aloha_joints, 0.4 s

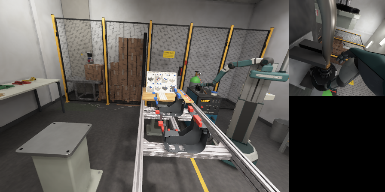R joints 109 96 60 -51 -66, -196 -681 23, -75 -49 -45, 48 -87 15, 79, tips 15 0 124, 21 94 126, 4 94 125. Torso joints 937. Base. Camera 2026 -226 517, -75 -56 -34, -61 79 5
[1.897, 1.676, 1.053, -0.887, -1.148, 0.82, 0.015, 0.000, 0.124, 0.021, 0.094, 0.126, 0.004, 0.094, 0.125, 0.937, 0.000, 0.000, 0.000]

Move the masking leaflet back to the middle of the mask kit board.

[1.884, 1.434, 1.357, -0.942, -1.152, 0.82, 0.015, 0.000, 0.124, 0.021, 0.094, 0.125, 0.004, 0.094, 0.125, 0.937, 0.000, 0.000, 0.000]
